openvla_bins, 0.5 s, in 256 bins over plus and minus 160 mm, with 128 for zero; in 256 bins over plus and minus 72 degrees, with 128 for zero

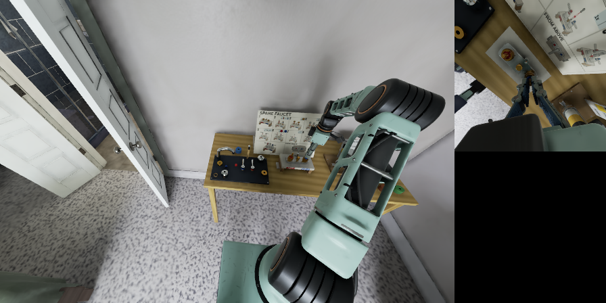R 446 14 832, 1 66 75, 52 -64 56, 8. Base. Camera 739, 0 -67 -74

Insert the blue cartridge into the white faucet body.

128 129 130 127 123 124 1 128 128 128
